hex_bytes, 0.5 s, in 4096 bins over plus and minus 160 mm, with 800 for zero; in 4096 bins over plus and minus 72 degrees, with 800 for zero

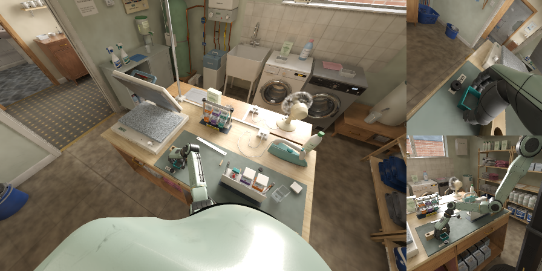R -181 908 485, 0 100 0, -90 0 44, 55, tips 19 16 149, 30 90 150, 9 90 150, -13 48 80. Base. Camera 944, 0 78 63, 100 0 0

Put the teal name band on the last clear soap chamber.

7FE802776800800800ACA80C8B17E97FB7CA7F67F47CC7E98008017C0800800800
